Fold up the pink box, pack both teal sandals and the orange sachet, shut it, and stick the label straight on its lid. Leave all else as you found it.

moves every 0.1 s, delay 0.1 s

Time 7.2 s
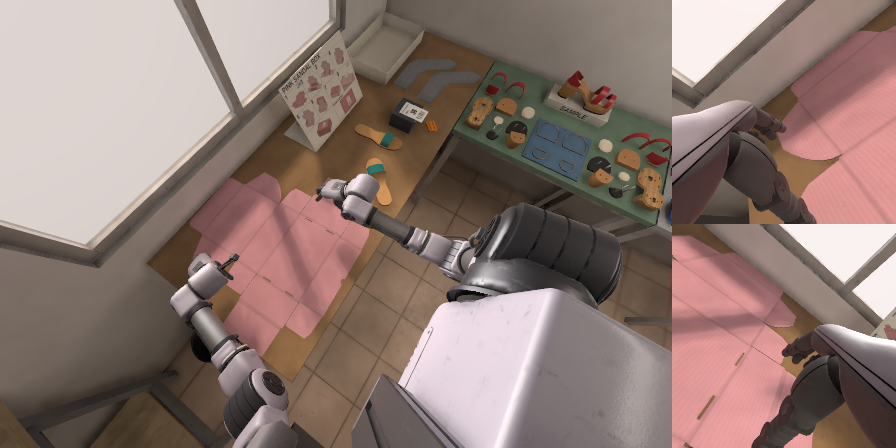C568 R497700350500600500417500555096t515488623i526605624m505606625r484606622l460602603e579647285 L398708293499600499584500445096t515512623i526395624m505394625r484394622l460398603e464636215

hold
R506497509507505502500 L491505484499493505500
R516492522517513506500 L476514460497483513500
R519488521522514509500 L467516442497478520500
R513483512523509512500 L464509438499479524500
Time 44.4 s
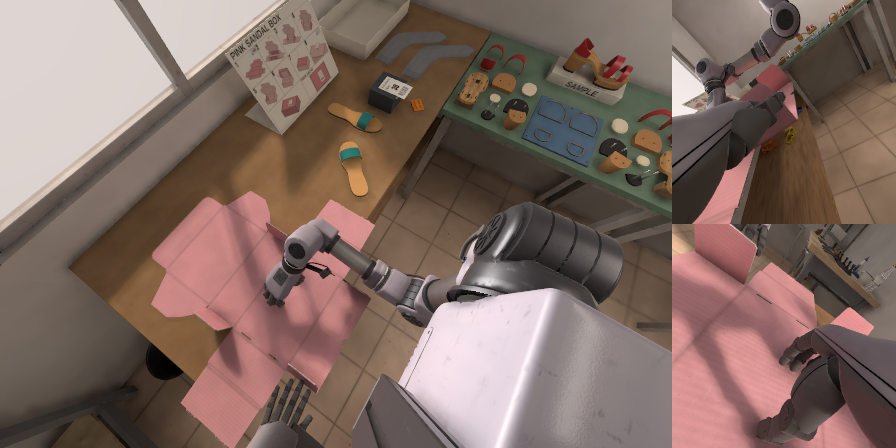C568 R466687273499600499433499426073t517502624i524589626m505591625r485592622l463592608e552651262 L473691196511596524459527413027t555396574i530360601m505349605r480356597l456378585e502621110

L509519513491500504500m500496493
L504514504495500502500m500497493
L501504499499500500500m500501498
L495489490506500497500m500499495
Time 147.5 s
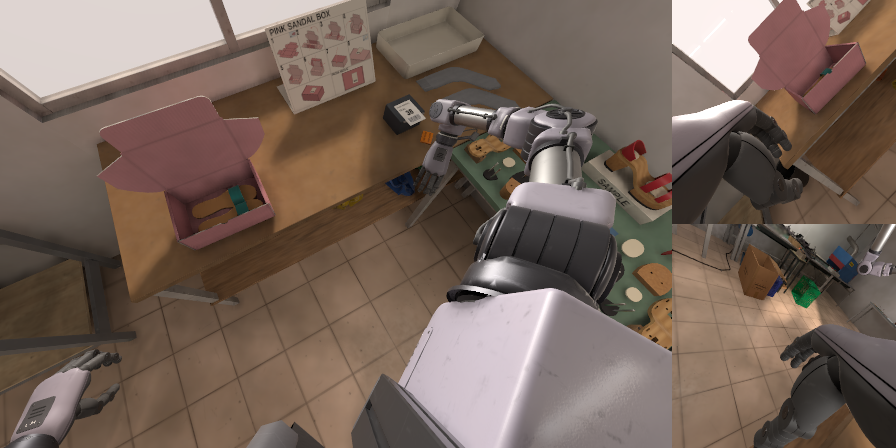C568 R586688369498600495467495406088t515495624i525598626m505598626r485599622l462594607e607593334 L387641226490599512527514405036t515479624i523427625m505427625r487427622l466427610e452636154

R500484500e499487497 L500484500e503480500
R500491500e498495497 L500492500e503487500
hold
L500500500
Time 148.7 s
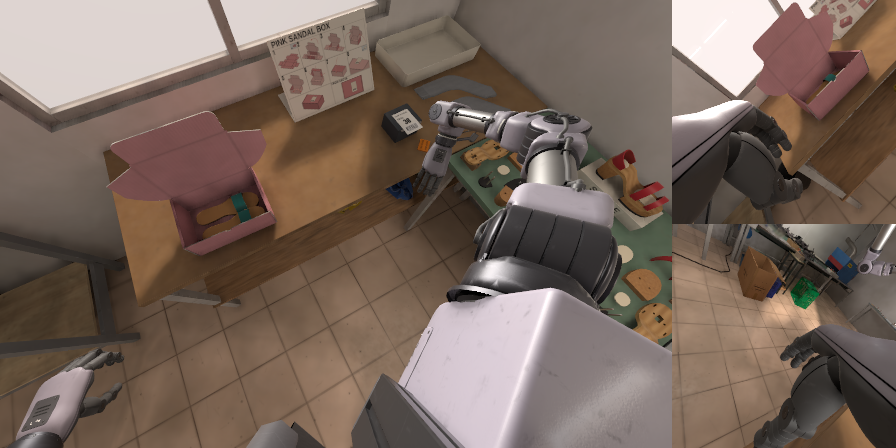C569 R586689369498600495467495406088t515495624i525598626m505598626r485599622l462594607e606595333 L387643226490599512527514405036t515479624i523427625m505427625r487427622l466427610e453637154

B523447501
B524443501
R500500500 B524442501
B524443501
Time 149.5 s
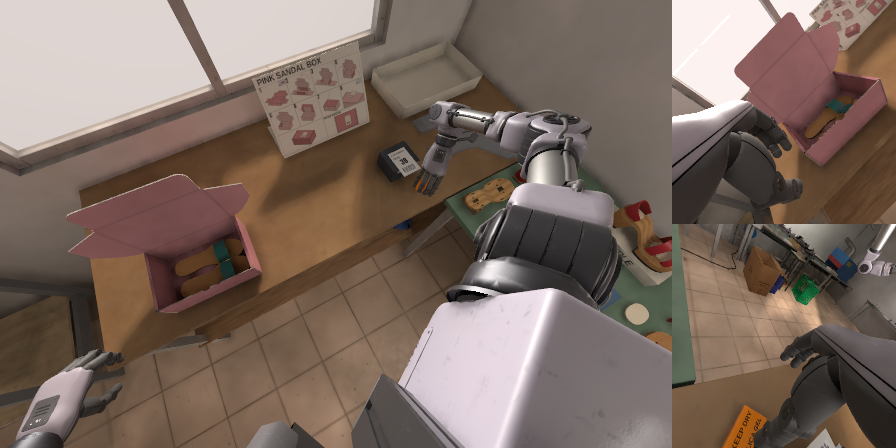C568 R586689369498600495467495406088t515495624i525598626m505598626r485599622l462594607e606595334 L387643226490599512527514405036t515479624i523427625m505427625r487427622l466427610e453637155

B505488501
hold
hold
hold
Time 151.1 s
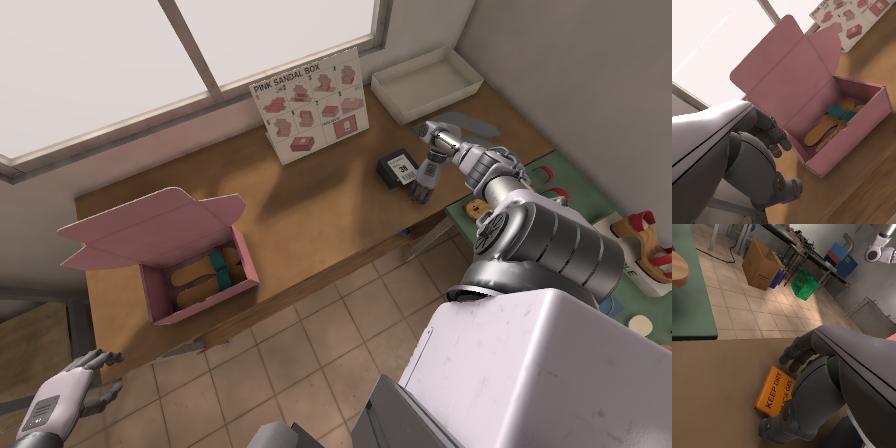C568 R586709369498600495465495406068t515506624i524590626m505588626r485590622l465582609e590617329 L387643226490599512527514405036t515479624i523427625m505427625r487427622l466427610e453637154

Rt500505500i500497500m500495500r500496500l501495500
Ri500497500m500495500r500496500l501495500
Rt500505501i500497500m500495500r500495500l501495500
Rt500505501i500497500m500495500r500495500l501495500
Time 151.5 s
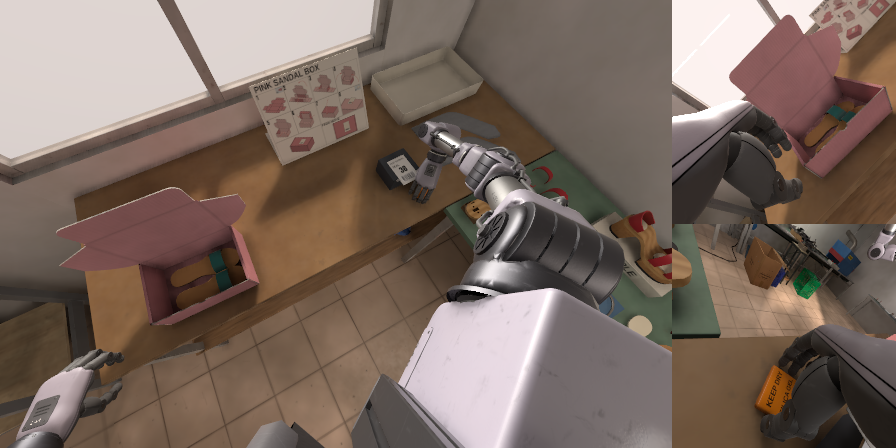C568 R586709369499600496465496406061t515508624i524587626m505582626r486585622l466575609e590617329 L387643226490599512527514405036t515479624i523427625m505427625r487427622l466427610e453637154

Rt500501500i500496500m500500499r500495500l501495500
Rt500499500r500495500l501495500
Ri500496500r500495500l501495500
Ri500496500r500495500l501495500
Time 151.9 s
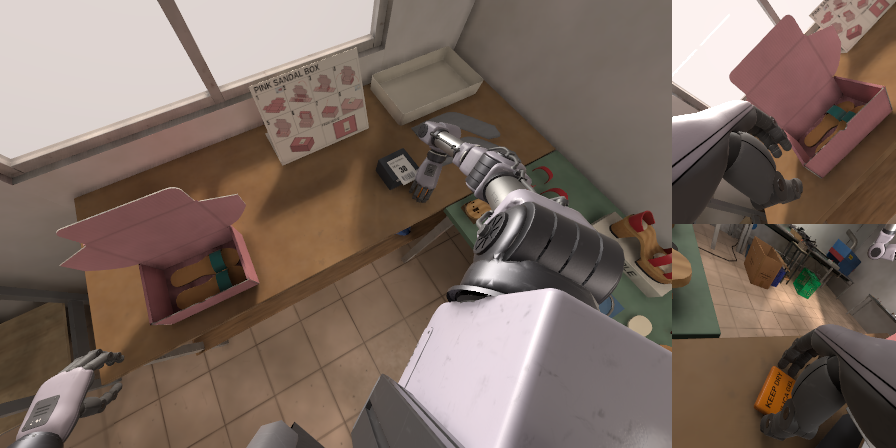C568 R586709369499600496465496406059t515508624i524582626m505582625r486579622l467569609e591617329 L387643226490599512527514405036t515479624i523427625m505427625r487427622l466427610e453637154

Ri500495500r500495500l501495500
Rt500501500i500500499r500499500l500502500
Rt500506500i500498500m500499501r500501500l498512500
R500502498t500512499i500496499m500498500
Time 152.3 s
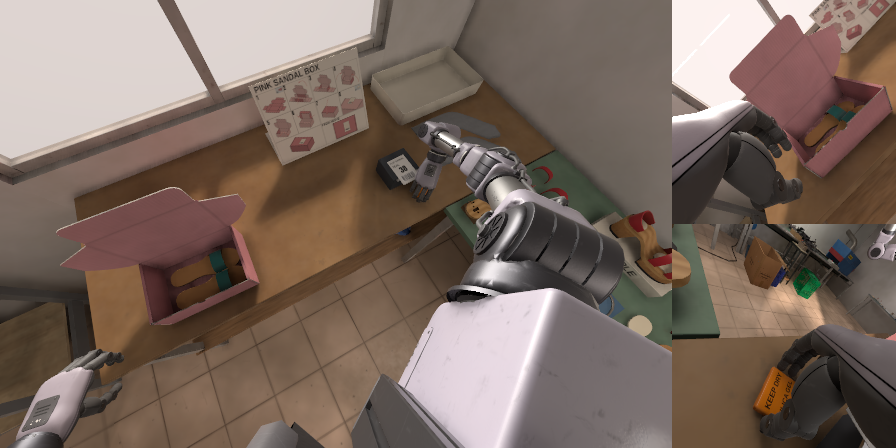C568 R586709369499600496465496406058t515508624i524580625m505581625r487576622l468567609e591617329 L387643226490599512527514405036t515479624i523427625m505427625r487427622l466427610e453637154

Rt501515499i500494500m500497500
Rr500499500
Rt501515499i499492499m500495499r500496499l500498500
R499500497i499491499r500495499l501497500
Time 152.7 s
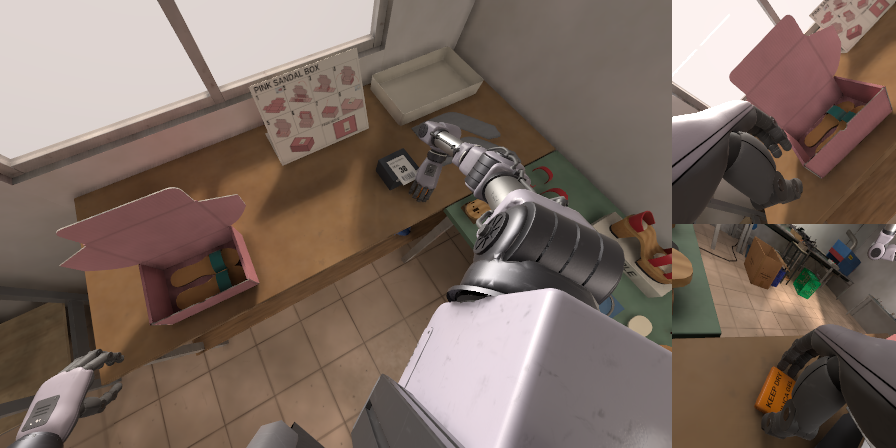C568 R587709369499600496465496406054t515510624i523579626m505580625r487577622l466576609e590617329 L387643226490599512527514405036t515479624i523427625m505427625r487427622l466427610e453637154

R499489497t501515499
R500474498m500496500r500498500
R502461501
R501453501
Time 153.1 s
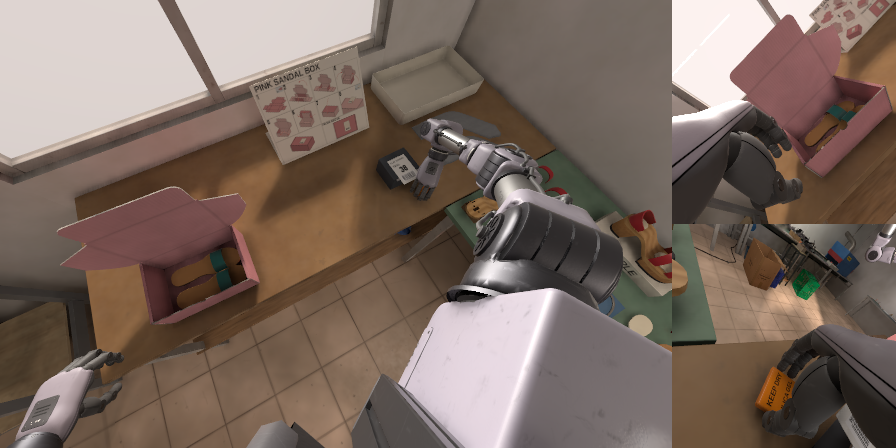C569 R586704368498600496465495406051t515512624i523578625m505579625r487574621l466573609e597613329 L387642226490599512527514405036t515479624i523427625m505427625r487427622l466427610e453637154

R500452499
R499455498
R498470499
hold
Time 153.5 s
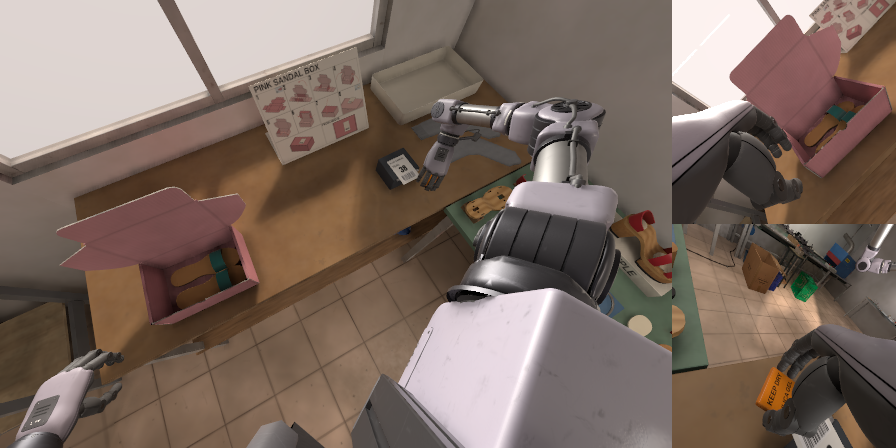C568 R587683369499600496465496406050t515513624i523578625m505578625r487573621l466573609e606581338 L387643226490599512527514405036t515479624i523427625m505427625r487427622l466427610e453637154

hold
R500500498
hold
hold
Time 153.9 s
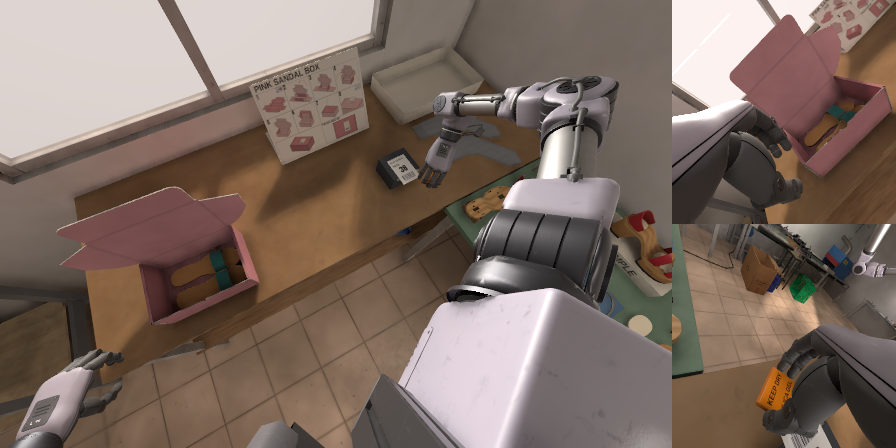C568 R586682368498600495465495406050t515513624i523578625m505578625r487573621l466573609e606580338 L387643226490599512527514405036t515479624i523427625m505427625r487427622l466427610e453637154

hold
hold
hold
R500500499
hold
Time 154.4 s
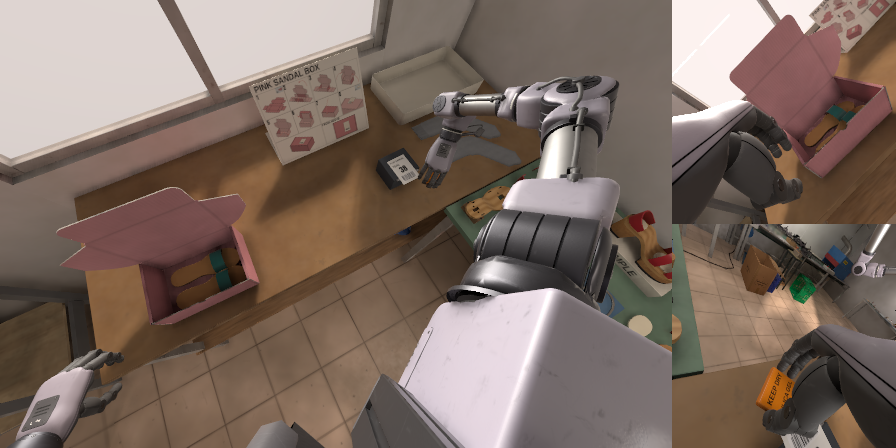C568 R586682368498600495465495406050t515513624i523578625m505578625r487573621l466573609e606580338 L387643226490599512527514405036t515479624i523427625m505427625r487427622l466427610e453637154

hold
hold
B500504503
B500514513
Rt502512499m500496499 B500528527
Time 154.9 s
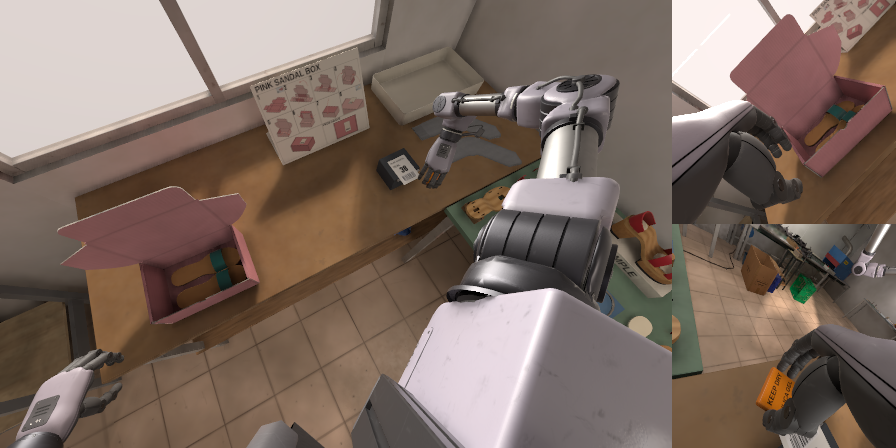C568 R587681368498600496465495406050t515513624i523578625m505578625r487573621l466573609e606580338 L387643226490599512527514405036t515479624i523427625m505427625r487427622l466427610e453637154

B499541541
B499552551
B499558557
B498560559
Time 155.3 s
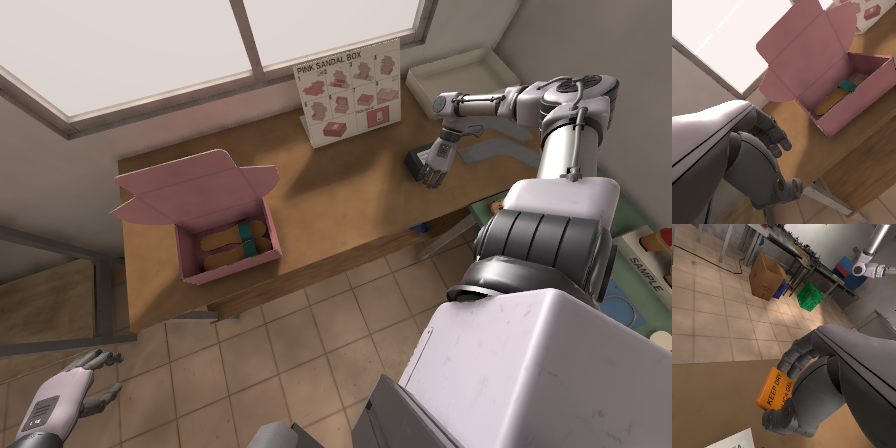C568 R587682368498600495465495406050t515513624i523578625m505578625r487573621l466573609e606580338 L387643226490599512527514405036t515479624i523427625m505427625r487427622l466427610e453637154

B498557557
B499550550
B499542541
B499529529
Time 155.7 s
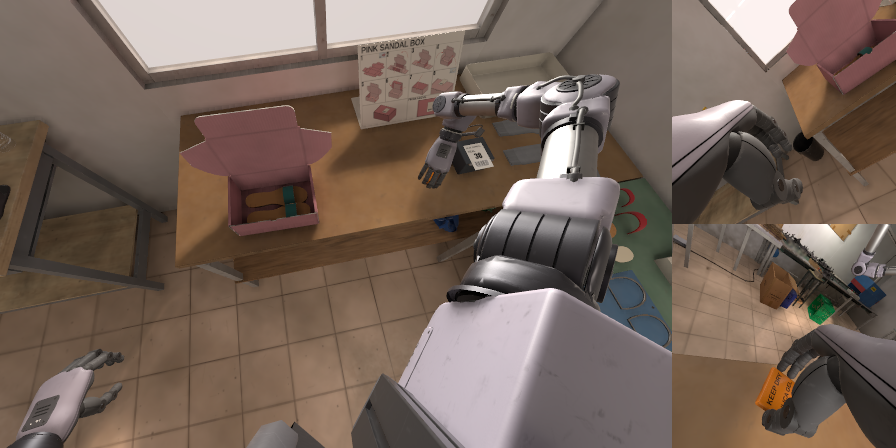C569 R586682368498600495465495406050t515513624i523578625m505578625r487573621l466573609e606580339 L387642226490599512527514405036t515479624i523427625m505427625r487427622l466427610e453637154

B500513514
hold
hold
hold
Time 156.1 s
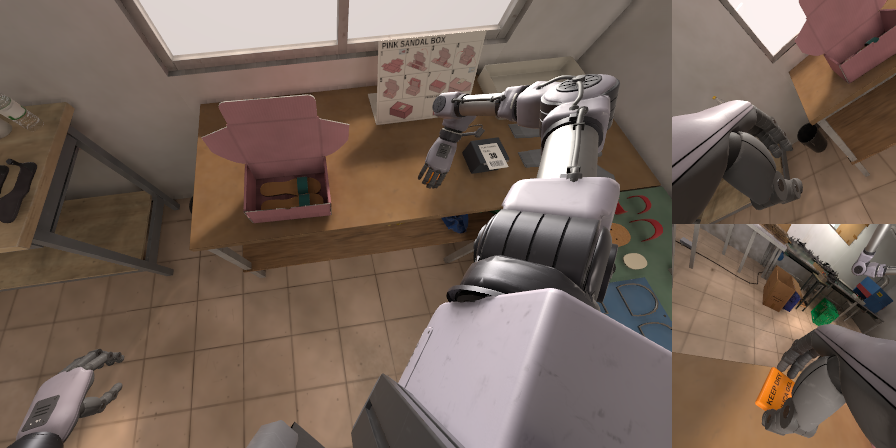C568 R587682368498600495465495406050t515513625i523578625m505578625r487573621l466573609e606580338 L387643226490599512527514405036t515479624i523427625m505427625r487427622l466427610e453637154

hold
hold
hold
hold
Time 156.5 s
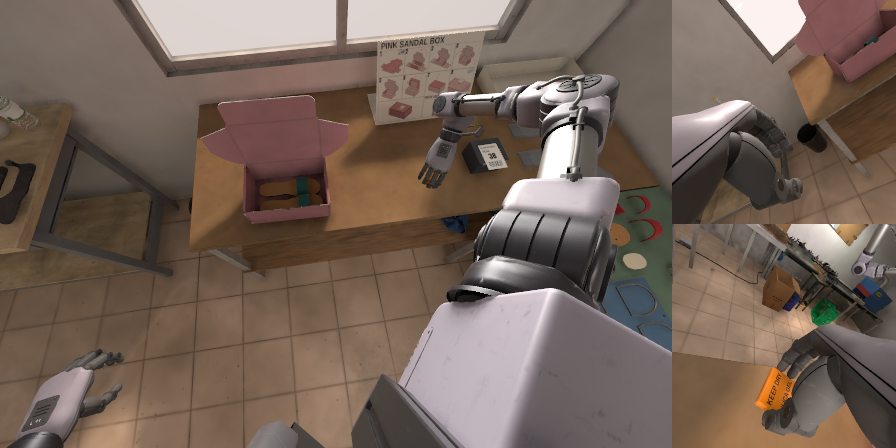C568 R586682368498600495465495406050t515513625i523578625m505578625r487573621l466573609e606580338 L387643226490599512527514405036t515479624i523427625m505427625r487427622l466427610e453637154

R473493497500506500500
R446486495500512500500
R434484495500514500500
R434485494499515501500
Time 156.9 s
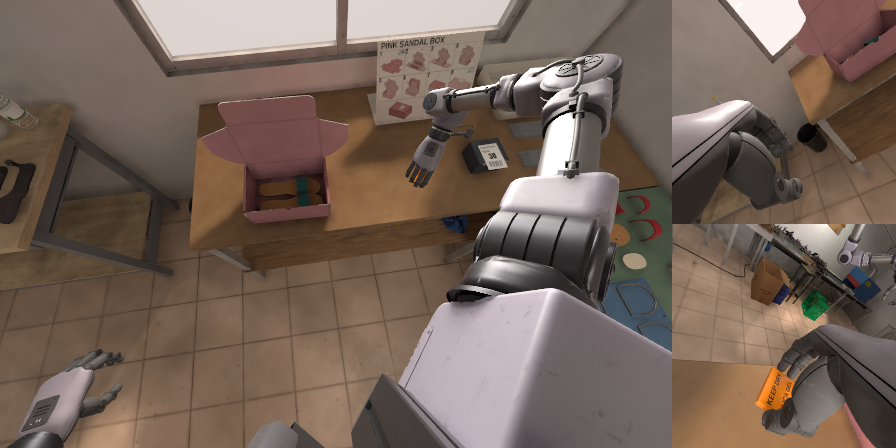C568 R568678366498600496453495412050t515513625i523578625m505578625r487573621l466573609e601572343 L387643226490599512527514405036t515479624i523427625m505427625r487427622l466427610e453637154

R433486493499515501500
R433488494500515501500
R432490494500515502500t500512498i500492499r500499500
R432491494500515502500
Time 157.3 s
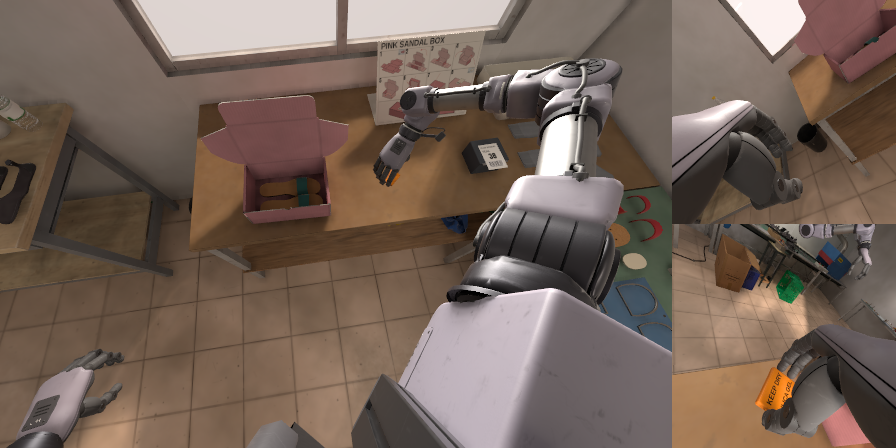C568 R540672363496600496435494424050t515513624i523578625m505578625r487573622l466573609e603581340 L387643226490599512527514405036t515479624i523427625m505427625r487427622l466427610e453637154

R432492494500515501500
R431493495500515501500
R429495495500515502500
R429496494500516502500
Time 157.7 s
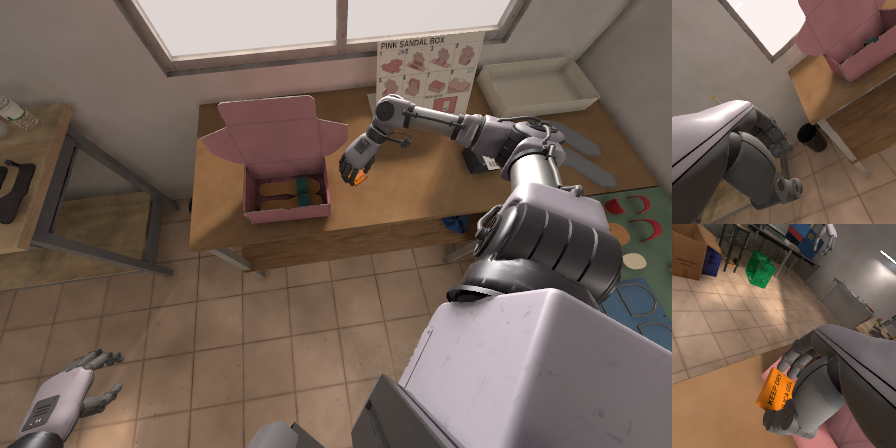C568 R511669361494600496420493440050t515513624i523578625m505578625r487573622l466573609e595609333 L387643226490599512527514405036t515479624i523427625m505427625r487427622l466427610e453637154

R431497494500516501500
R431498494500515501500
R431500494501515501500
R431502493501515500500
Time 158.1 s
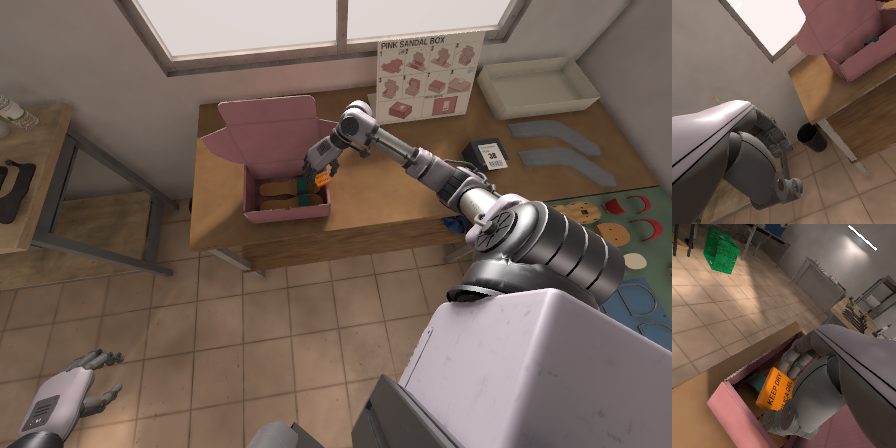C568 R482668358492600497409492460050t515513624i523578625m505578625r487573622l466573609e569632322 L387643226490599511527514405036t515479624i523427625m505427625r487427622l466427610e453637154

R432504493500515500500
R431504493500515501500
R431505493501515500500
R437506494501514500500
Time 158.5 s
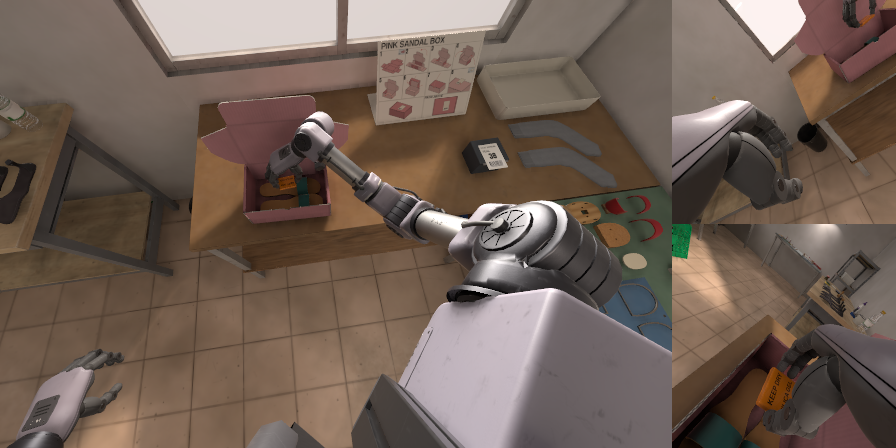C568 R453670356492600498402492481050t515513624i523578625m505578625r487573622l466573609e537639309 L387643226490599512527514405036t515479624i523427625m505427625r487427622l466427610e453637154

R461504495501509500500
R486502498
hold
hold
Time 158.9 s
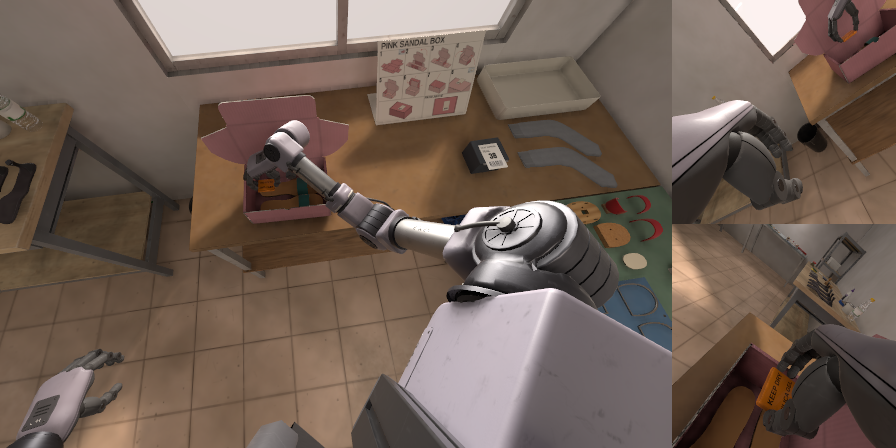C568 R443671355492600499401492489050t515513624i523578625m505578625r487573622l466573609e527638305 L387643226490599512527514405036t515479624i523427625m505427625r487427622l466427610e453637154

hold
hold
R500500501
hold
R500500501
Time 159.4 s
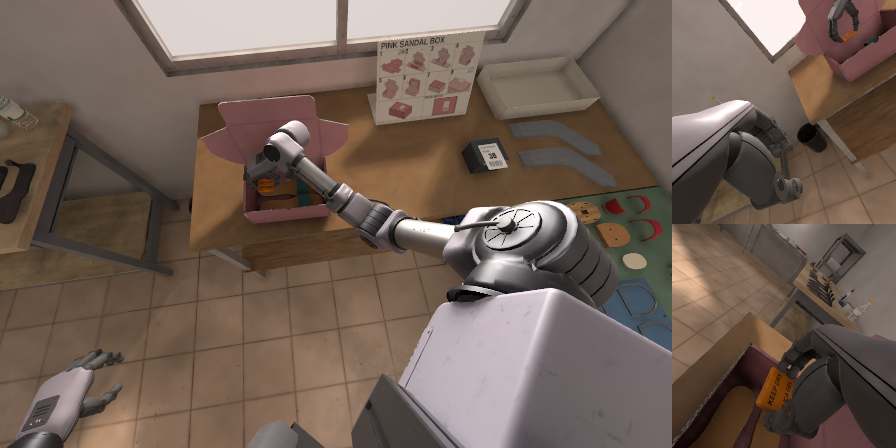C568 R443671355492600499401492489050t515513624i523578625m505578625r487573622l466573609e527638305 L387643226490599512527514405036t515479624i523427625m505427625r487427622l466427610e453637154

hold
hold
R500515501
R500530501
R500538499
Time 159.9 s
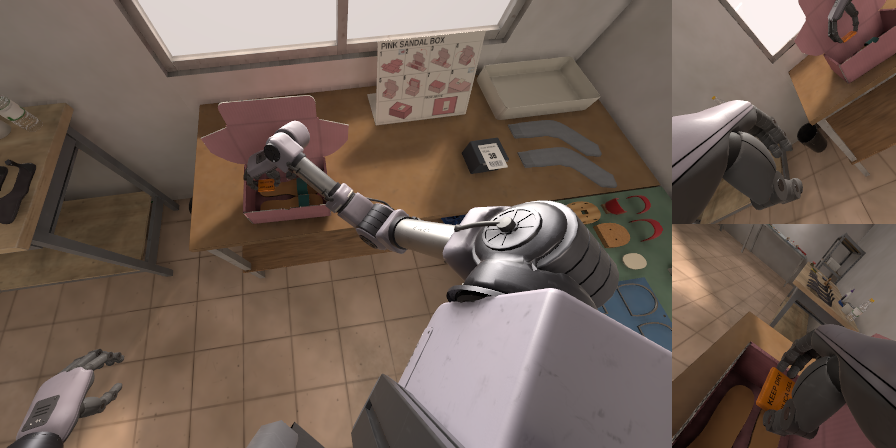C568 R443674355492600499401492489050t515513624i523578625m505578625r487573622l466573609e527638305 L387643226490599512527514405036t515479624i523427625m505427625r487427622l466427610e453637154

R500538499
R500538500t502512499i500492499r500498499
R500537501
R500532500
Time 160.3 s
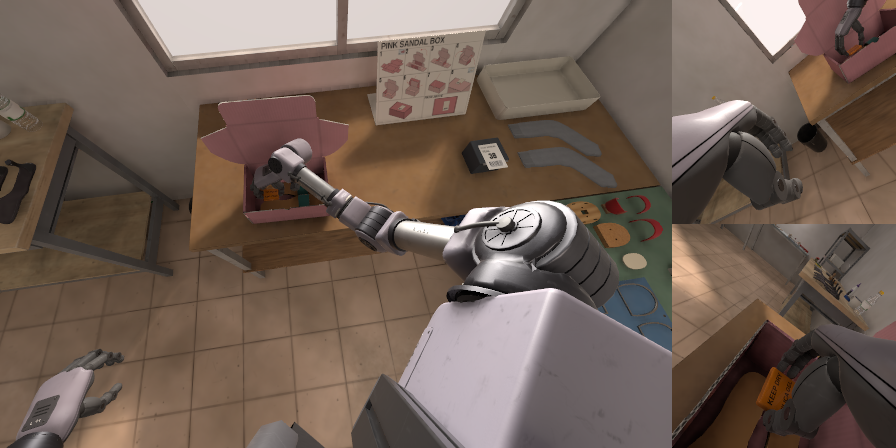C568 R443692355492600499401492489050t515513624i523578625m505578625r487573621l466573609e526638304 L387643226490599512527514405036t515479624i523427625m505427625r487427622l466427610e453637154

R500525500
R501522500
R500518500
R500511500
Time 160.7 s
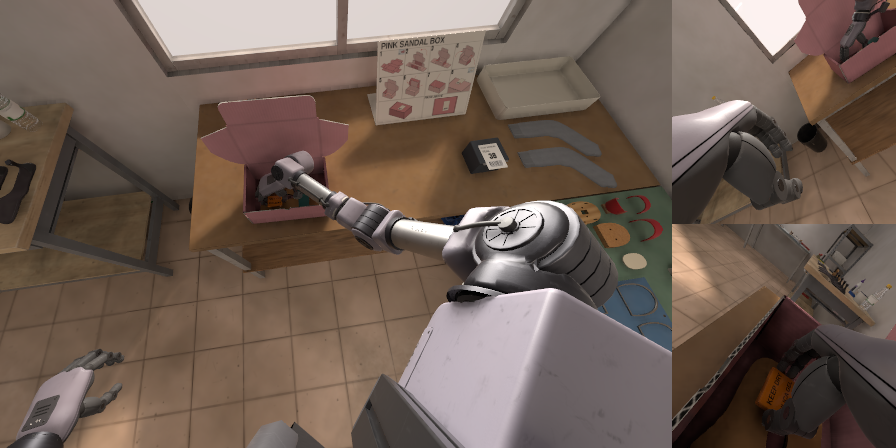C568 R443703355492600499401492488050t516513624i523578625m505578625r487573621l466573609e524636305 L387643226490599512527514405036t515479624i523427625m505427625r487427622l466427610e453637154

Rt500514499i499492499m500494499l500499500
Ri499493499m500496500r500500501l501497500
hold
Rt500510499i500494499
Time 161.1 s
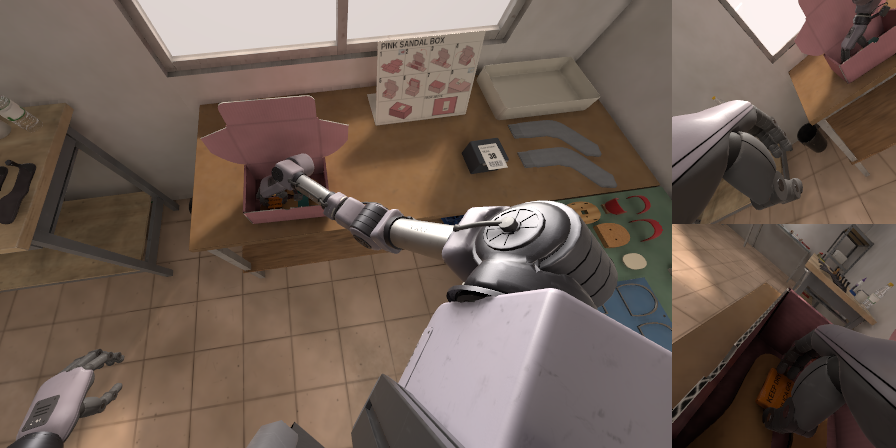C568 R443704355492600499401492489045t516515624i523575625m505576625r487572621l467571609e523636305 L387643226490599512527514405036t515479624i523427625m505427625r487427622l466427610e453637154

Rt500503500i500498500m500499500r500500499l500501500
Rt500499500i500501500m500501500l499502500
Rr500501499l499503500
Rt500499500i500501500m500501500
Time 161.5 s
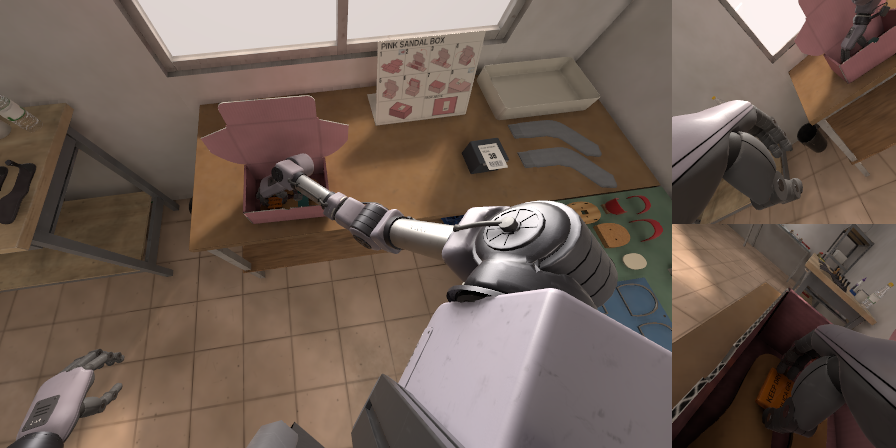C568 R443704355492600499401492489047t516515624i523575625m505577625r487572621l467572609e523636305 L387643226490599512527514405036t515479624i523427625m505427625r487427622l466427610e453637154

Rt500498500i500501500m500502500r500502500l499502500
Rt500496500i500503500m500504500r500503500l499504500
Rt499492500i501510500m500508500r499509501l498509500
Rt499489500i501513500m500510500r499512501l498512500
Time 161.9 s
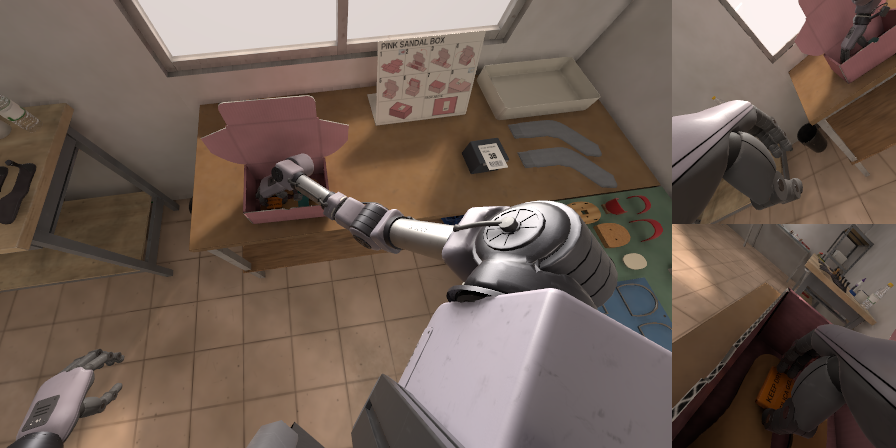C568 R443704355492600499401492489051t516514624i523578625m505580625r487575621l466576609e523636305 L387643226490599512527514405036t515479624i523427625m505427625r487427622l466427610e453637154

Rt499489500i501508500m500509500r499510501
Rt499489500i500501500m500502500
Rt498489500m500498500
Rt498489499
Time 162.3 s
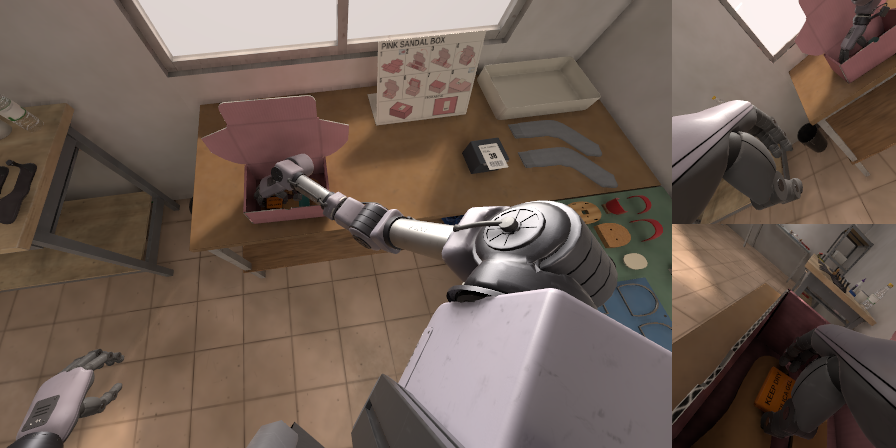C568 R442704355492600499401492489064t516509624i524587625m505589625r486586622l464587609e523636305 L387643226490599512527514405036t515479624i523427625m505427625r487427622l466427610e453637154

Rt498490499
R503502499
R503492499
R503479499
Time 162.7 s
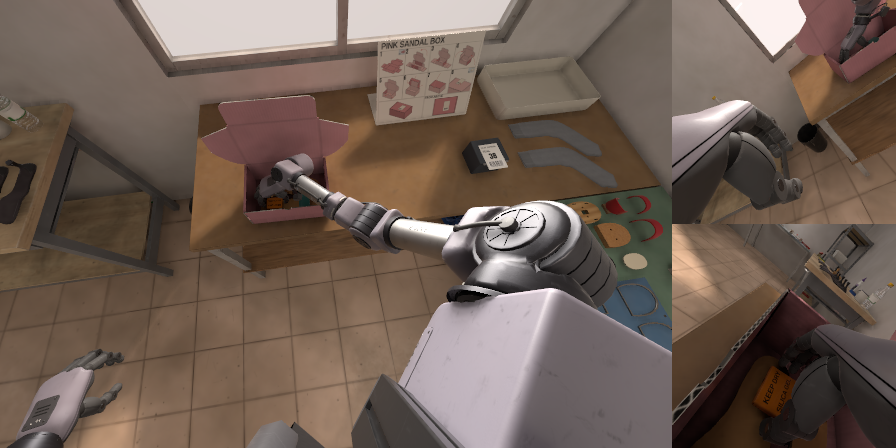C568 R443704355492600499401492489070t514502624i524587626m505587625r486586622l464587609e524637304 L387643226490599512527514405036t515479624i523427625m505427625r487427622l466427610e453637154

R501464500t501504501
R499456501t501507501
R499451501t501507501
R504451500499501501500
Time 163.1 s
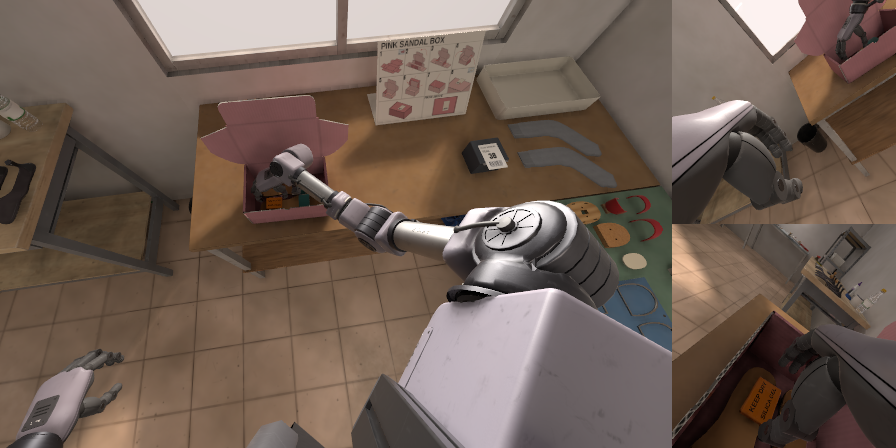C568 R443688355492600500401492489068t515504624i524587626m505587625r486586622l464587609e527638304 L387643226490599512527514405036t515479624i523427625m505427625r487427622l466427610e453637154

R524459498500511503500
R546469496500521505500
R558475493500525505500
R554473492500524506500
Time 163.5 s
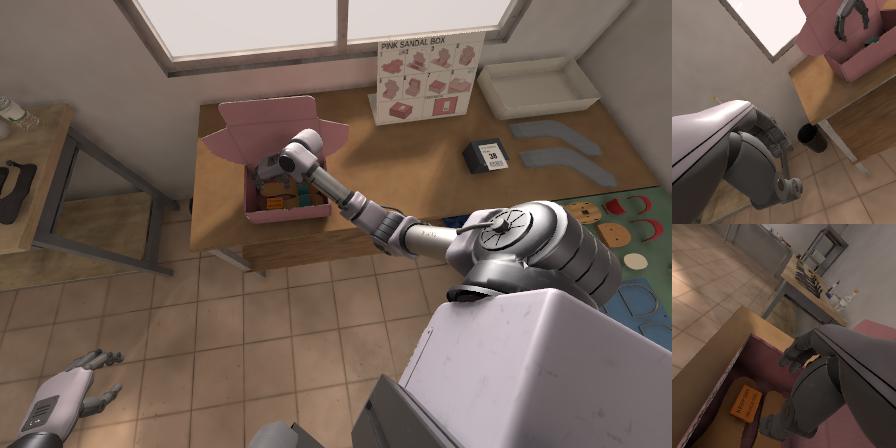C568 R456671354487599502401487509065t515507625i524587626m505587625r486586622l464587609e548645300 L387643226490599512527514405036t515479624i523427625m505427625r487427622l466427610e453637154

R531469487499514508500
R507465481499502509500
R482467480498489508500
R464472479498480506500
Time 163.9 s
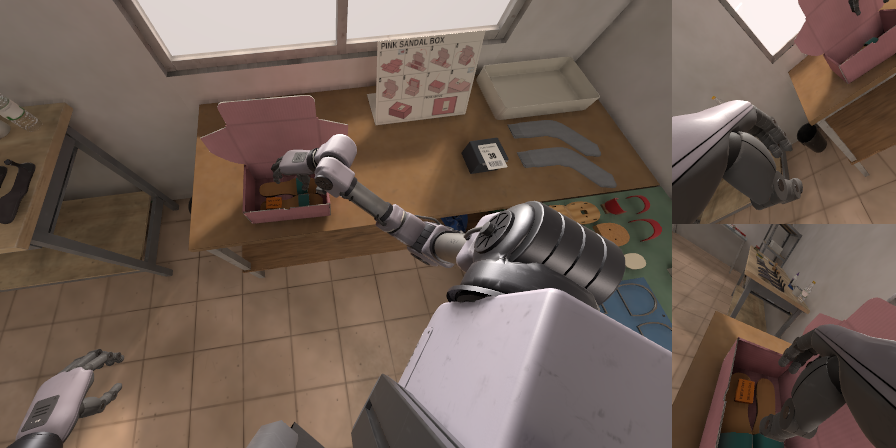C568 R465657348476597504406475523065t515507625i524587626m505587625r486586622l464587609e559646298 L387643226490599512527514405036t515479624i523427625m505427625r487427622l466427610e453637154

R455474480498476506500
R453474479498475507500
R455475479498476507500
R454474479498476507500
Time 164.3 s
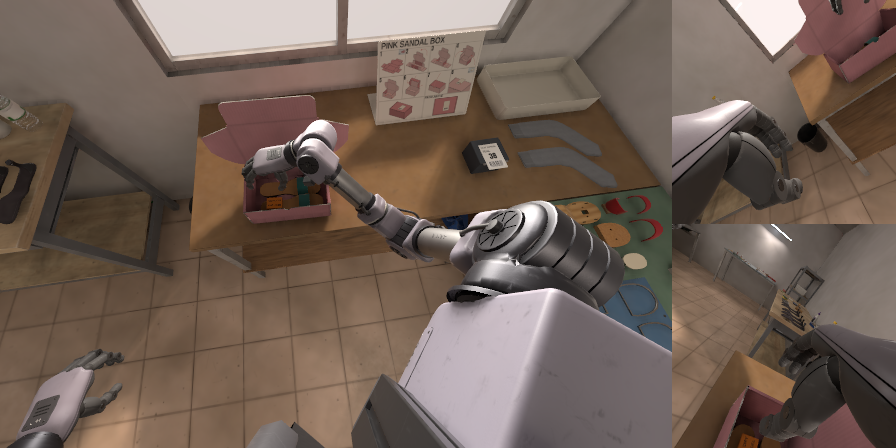C568 R446646338468594491406467490065t515507625i524587626m505587625r486586622l464587609e538643302 L387643226490599512527514405036t515479624i523427625m505427625r487427622l466427610e453637154

R454474479498476506500
R453473479499475507500
R453474480499476507500
R454475480498476506500
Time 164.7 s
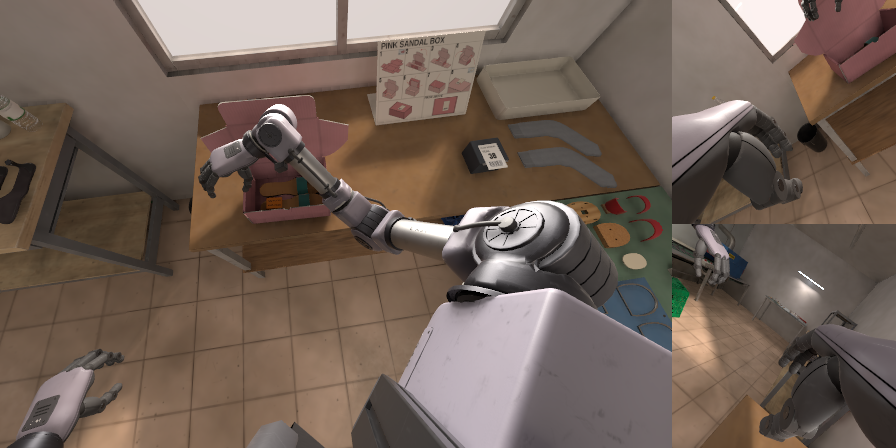C568 R426634328464591477419458459065t515507625i524587626m505587625r486586622l464587609e516632305 L387643226490599512527514405036t515479624i523427625m505427625r487427622l466427610e453637154

R453474479498476506500
R458475481499478506500
R474485487499487504500
R491495496499496502500
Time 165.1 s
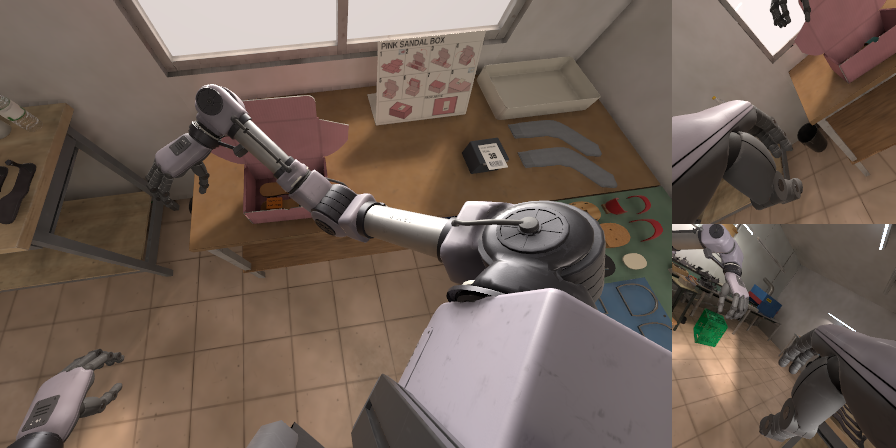C568 R408623319467587463442451436065t515507625i524587626m505587625r486586622l464587609e497613308 L387643226490599512527514405036t515479624i523427625m505427625r487427622l466427610e453637154

hold
hold
hold
Rt516508501i501510499m500504501r500501500
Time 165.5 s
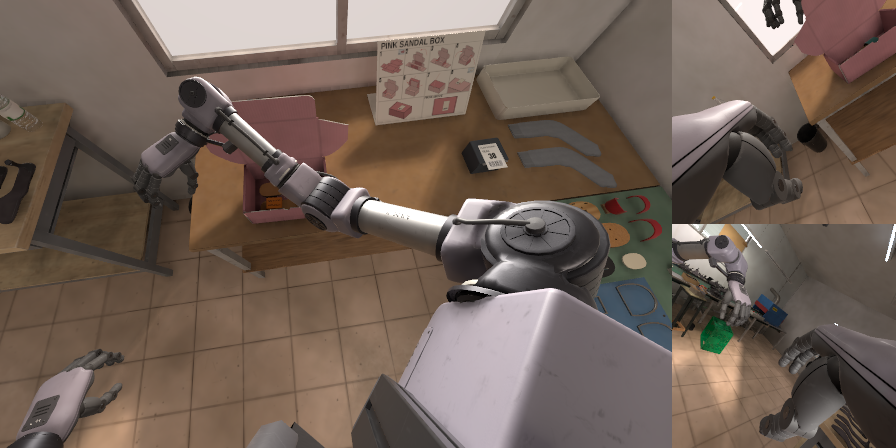C568 R407623319466586462443450435065t515507625i524587626m505587625r486586622l464587609e497613308 L387643226490599512527514405036t515479624i523427625m505427625r487427622l466427610e453637154

Rt542530494i503527493m500518501r499511500l499503499
Rt553554478i505543482m500546492r497531495l497513494
Rt535570461i504538479m500553482r496540488l495523488
Rt495569456i503526481m500538481r496542478l494527481
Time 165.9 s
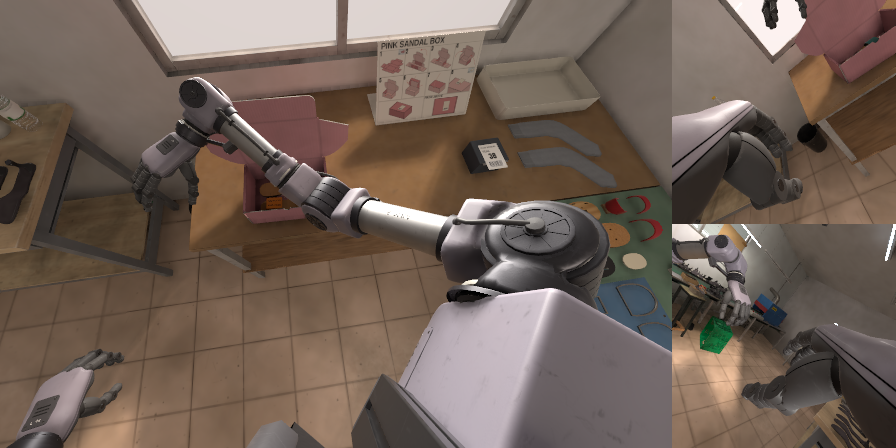C568 R407623319466586462443450436061t568547612i528624614m505622623r484610620l462596606e497613308 L387643226490599512527514405036t515479624i523427625m505427625r487427622l466427610e453637154

Rt482544471r497526482
Rt483519488i501507493m500509492r499513488
Rt493505498m500506494l499505494
Rl499504496
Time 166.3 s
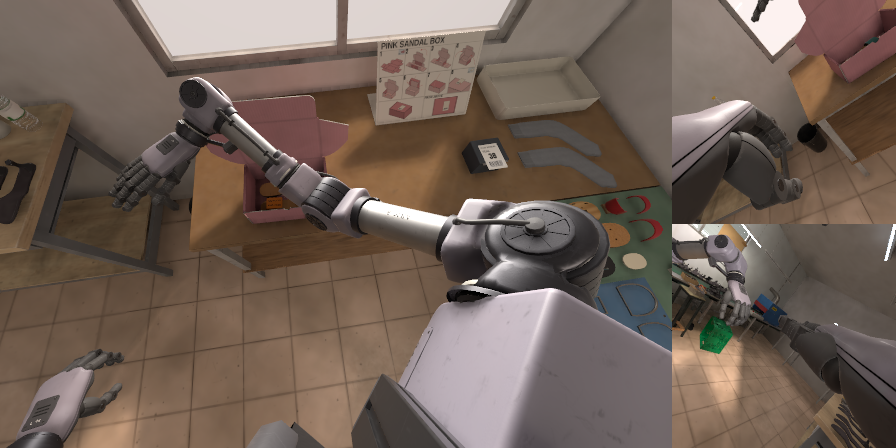C568 R407623319466586462443450436029t557603575i530643598m505652604r480644599l456619589e497613308 L387643226490599512527514405036t515479624i523427625m505427625r487427622l466427610e453637154

B502502494
B505506485
B509510474
B513514464
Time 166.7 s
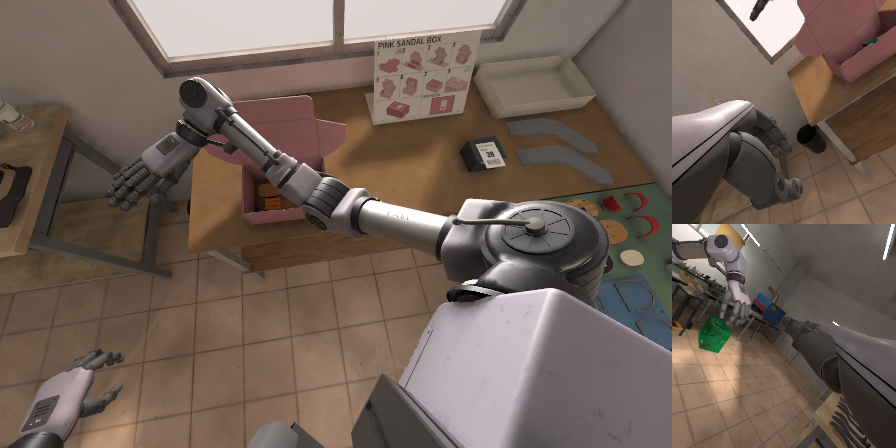C568 R407623319466586462442450436030t556604575i530643597m505653602r480644598l456622585e497613309 L387643226490599512527514405036t515479624i523427625m505427625r487427622l466427610e451637155

R500500500 B516518454
B519522445
B522524438
B525526431
